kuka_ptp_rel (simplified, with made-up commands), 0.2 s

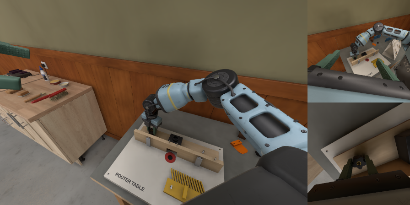R joints 107 20 -130 72 -69 58 102, 546 -180 58, 1 0 -100, -85 -52 -1, 37. L joints 85 45 -26 112 -71 78 -17, 401 141 526, 25 -88 -40, -96 -17 -21, 110. Torso joints 511. Base. Camera 105 -30 593, 77 -28 -57, -34 -94 0

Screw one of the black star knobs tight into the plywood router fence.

R: PTP_REL {A1 0.95, A2 -1.10, A3 -2.62, A4 -0.26, A5 2.66, A6 -1.59, A7 24.17}
R: GRIP(34.0)
L: PTP_REL {A1 -0.26, A2 0.03, A3 -0.01, A4 -0.08, A5 0.01, A6 -0.03, A7 -0.17}
